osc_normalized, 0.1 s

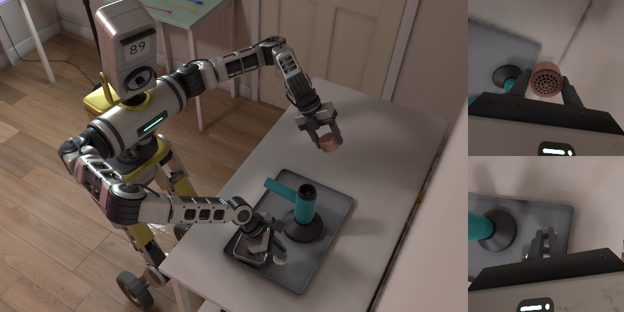R 600 3 884, 50 29 -82, 50 -87 0, 11. L 533 319 1039, 53 11 -84, 79 30 54, 57. Base. Camera 971 -577 2007, -47 50 -73, 75 66 -3

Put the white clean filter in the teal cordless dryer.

[-0.012, 0.071, 0.128, 0.000, 0.001, 0.038, 0.87, 0.000, 0.000, 0.000, 0.000, 0.000, 0.000, 0.16, 0.000, 0.000, 0.000]
